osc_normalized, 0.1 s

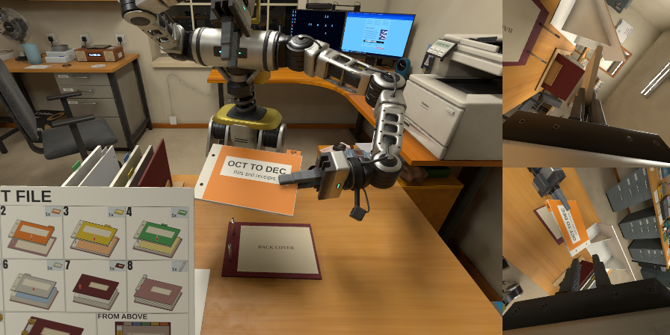R 440 133 1209, 59 13 -80, 81 -5 59, 24. L 539 288 993, 37 -92 -10, 36 4 93, 8. Base. Camera 995 362 1327, -80 -26 -55, -31 95 1

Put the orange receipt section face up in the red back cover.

[0.000, 0.000, 0.000, 0.000, 0.000, 0.000, 0.57, 0.003, 0.085, -0.105, 0.066, -0.131, 0.071, 1.00, 0.000, 0.000, 0.000]
